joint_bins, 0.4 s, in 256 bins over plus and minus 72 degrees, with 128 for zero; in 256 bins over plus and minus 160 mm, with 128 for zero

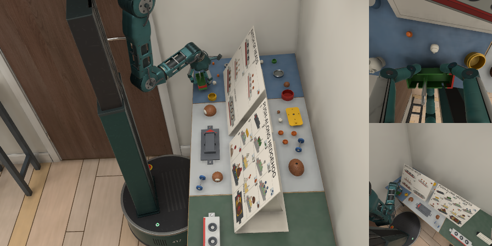R joints -31 -14 107 20 -56 148, 303 171 36, 2 1 -100, -53 -85 -1, 50, tips 0 -32 151, 28 16 151, -31 18 152. Torso joints 814. Base. Camera 101 -1361 1417, 3 68 -73, 98 -18 -12

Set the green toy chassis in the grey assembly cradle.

147 123 134 167 115 53 61 128 128 128 128 128 128 128 128 128 128 128 128 128
